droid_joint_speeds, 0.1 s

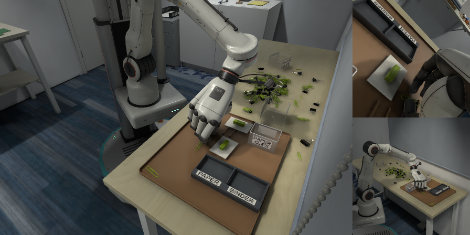R joints -24 9 112 -65 85 79, 526 59 8, -14 -8 -99, 43 -90 1, 3, tips 24 49 155, 26 85 157, 9 62 106, -14 57 94, -30 56 85. Torso joints 257. Camera 941 -272 507, -70 36 -62, 48 88 -3

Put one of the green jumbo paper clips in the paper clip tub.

[0.00, 0.02, 0.00, 0.00, -0.02, 0.03, 0.98, 0.000, 0.000, 0.000, 0.000, 0.000, 0.000, 0.000, 0.000, 0.000, 0.000, 0.000, 0.000, 0.000, 0.000, 0.000, -0.001]
